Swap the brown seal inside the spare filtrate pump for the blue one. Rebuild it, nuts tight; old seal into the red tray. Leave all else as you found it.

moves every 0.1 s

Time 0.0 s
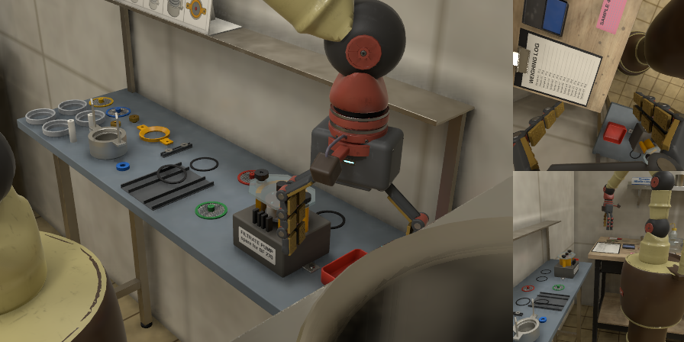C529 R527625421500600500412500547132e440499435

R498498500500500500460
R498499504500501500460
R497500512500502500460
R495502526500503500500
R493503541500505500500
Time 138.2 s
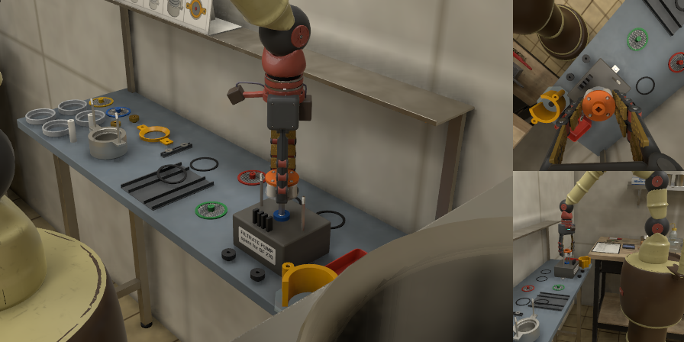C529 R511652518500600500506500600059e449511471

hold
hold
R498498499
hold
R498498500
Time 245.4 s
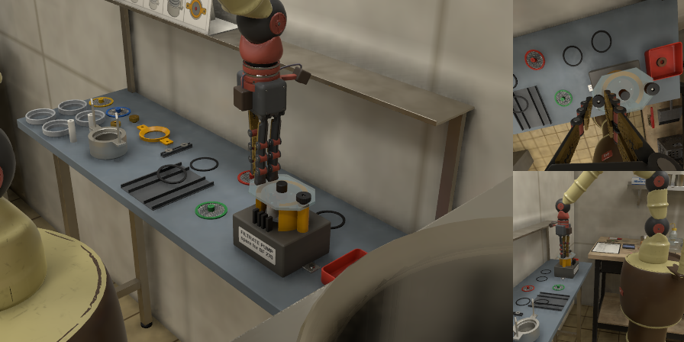C529 R501651528500600500550500413024e444510475

hold
R499498499500505500500
R499498499500525500500
R499498500500545500500
R499498500500557500500
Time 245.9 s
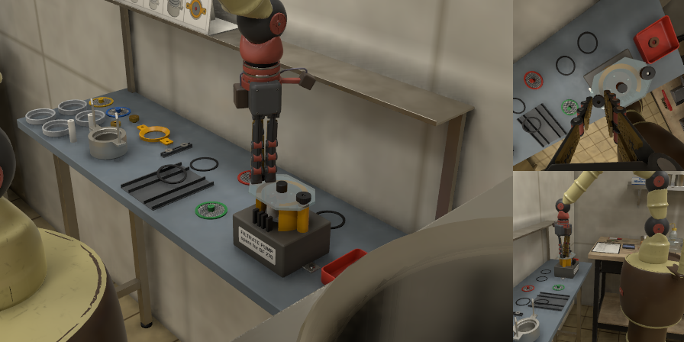C529 R501651528500600500511500401024e444510475

R499498500500559499500
R499498499500559500500
R500498499500559500500
R500498499500560500500
R500498499500560500500
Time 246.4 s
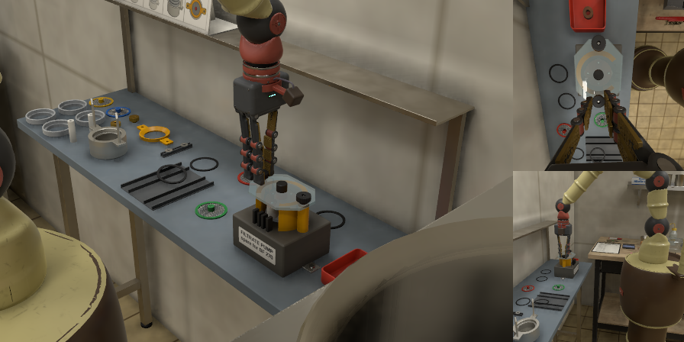C529 R501651529500600500421500439024e444510475

R499498499500560500500
R499498499500558500500
R499498499500549500500
R499498499500540500500
R499498499500535500500
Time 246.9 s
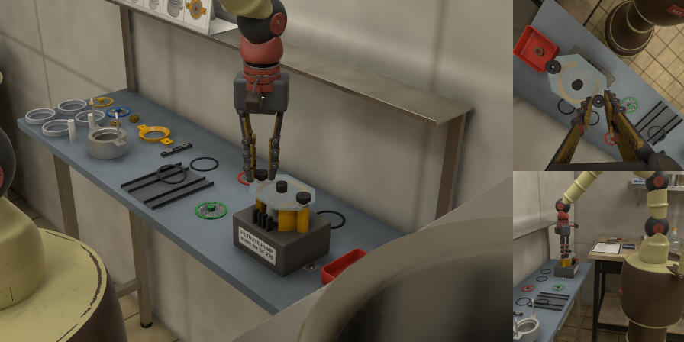C529 R501651528500600500402500519024e444510475

R499498499500535500500
R499498499500535500500
R499498499500532500500
R499498499500521499500
hold
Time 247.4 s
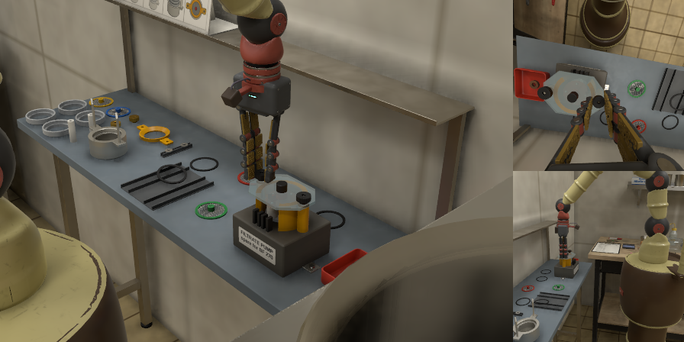C529 R501651528500600500420500560024e445510475

hold
hold
hold
R500498500500502500527
hold
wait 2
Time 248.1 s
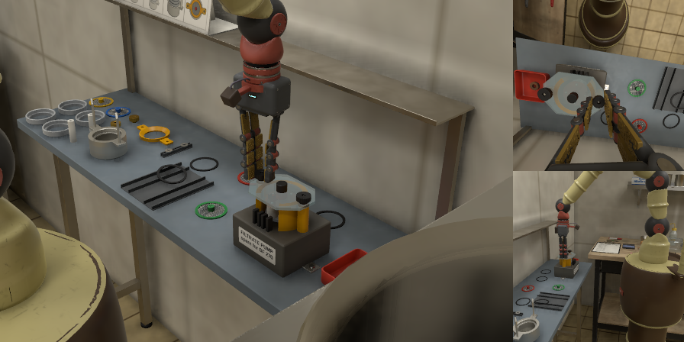C529 R501651528500600500421500561023e445510475

hold
R500497500
R499493500
R499487499
R498480494501502500500
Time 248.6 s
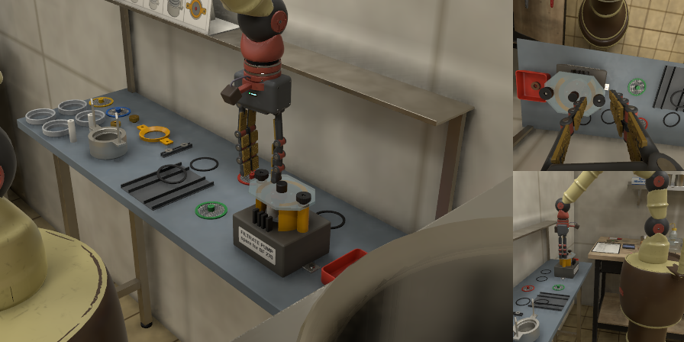C529 R502649528500600500421500562050e444509474

R498479486500504500500
R499475476500506500500
R500472469500508500500
R501473467500509500500
R500476470499509500500
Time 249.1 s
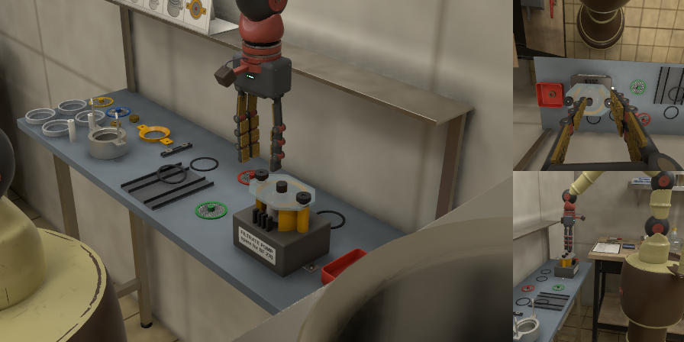C529 R502638518500600501428500569051e437503464

R500482479499508500500
R500488487499505500500
R499494493
hold
R499499499
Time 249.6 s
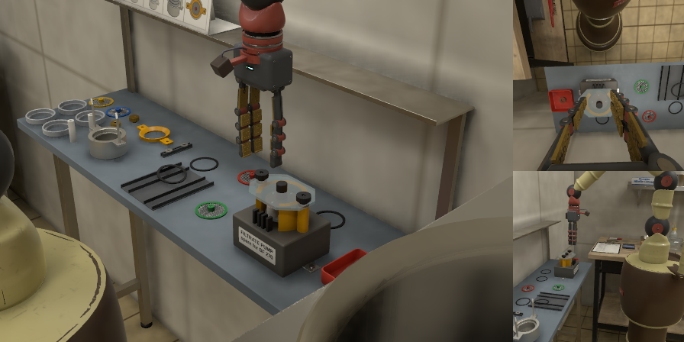C529 R502632511501600500434500575051e433501460

hold
hold
hold
hold
hold
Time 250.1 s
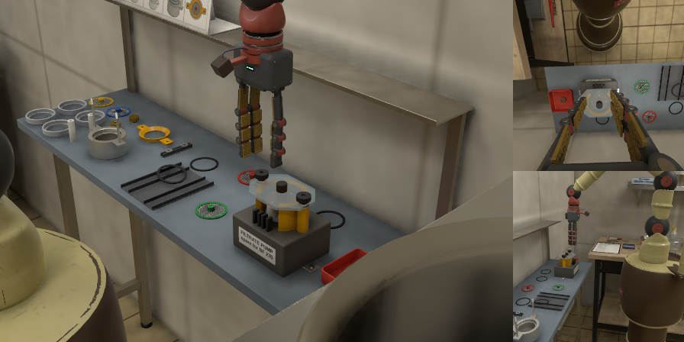C529 R502632511500600500434500575051e433501460

hold
hold
hold
hold
